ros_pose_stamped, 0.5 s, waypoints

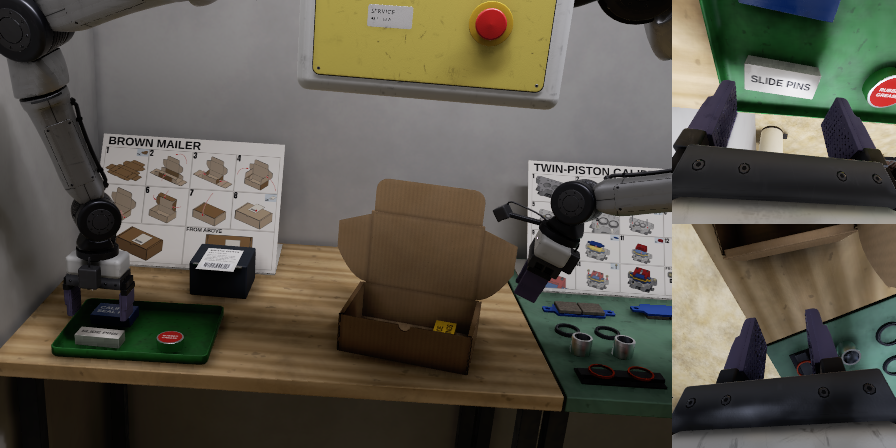R 278 -200 159, 4 34 -94, 99 -12 0, 40. L 160 534 72, 0 0 -100, 7 -100 0, 83. Base. Camera -938 -28 664, 93 13 -33, 16 -99 6
right_pose: {position: {x: 0.2783, y: -0.2000, z: 0.1587}, orientation: {x: -0.737, y: -0.654, z: -0.128, w: 0.114}}
right_gripper: {position: 0.0399}
left_pose: {position: {x: 0.1600, y: 0.5342, z: 0.0719}, orientation: {x: -0.999, y: -0.036, z: 0.002, w: 0.002}}
left_gripper: {position: 0.0830}
base: {forward: 0.0000, left: 0.0000, turn_left: 0.000}

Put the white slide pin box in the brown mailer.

right_pose: {position: {x: 0.2781, y: -0.2000, z: 0.1592}, orientation: {x: -0.737, y: -0.653, z: -0.128, w: 0.114}}
left_pose: {position: {x: 0.1596, y: 0.5375, z: 0.0680}, orientation: {x: -0.999, y: -0.036, z: 0.000, w: 0.001}}
left_gripper: {position: 0.0940}
base: {forward: 0.0000, left: -0.0002, turn_left: 0.000}
